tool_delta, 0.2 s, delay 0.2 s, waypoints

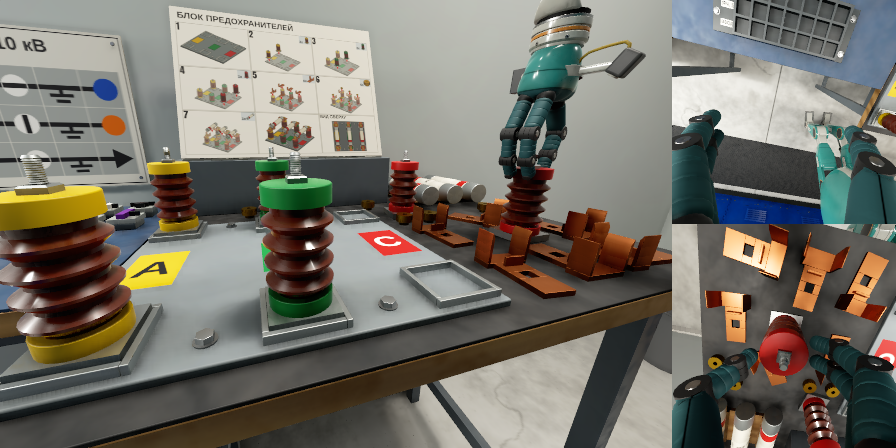R 286 32 391, 1 100 0, -85 1 -53, 55, tips 0 -37 145, 12 35 146, -12 35 146. L -535 -155 59, 0 100 0, 89 0 46, 126, tips 0 75 145, 12 -74 147, -12 -74 147. Base. Camera 143, 0 29 96, 100 0 0

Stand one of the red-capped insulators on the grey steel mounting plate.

R500500502500500500491t500504500i500495500m500493500 L500500500500500500500 B500500500
